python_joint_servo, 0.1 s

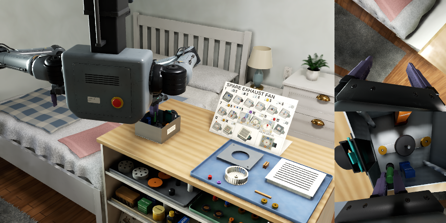R joints 90 6 -117 71 -64 9 89, 540 -46 78, 0 1 -100, -93 38 0, 21. L joints 103 83 -109 128 -84 -3 -46, 331 401 181, 1 0 -100, 0 -100 0, 94. Torso joints 491. Base. Camera -1273 -488 1004, 88 18 -44, 20 -98 2
right.servo_j([1.577, 0.111, -2.049, 1.234, -1.112, 0.158, 1.545])
right.gripper.move(0.021)
left.servo_j([1.794, 1.452, -1.906, 2.233, -1.461, -0.054, -0.800])
left.gripper.move(0.094)
torso.move(0.491)
base.move(0.000, 0.000, 0.000)

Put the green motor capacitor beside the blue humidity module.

right.servo_j([1.575, 0.112, -2.049, 1.234, -1.111, 0.156, 1.544])
right.gripper.move(0.000)
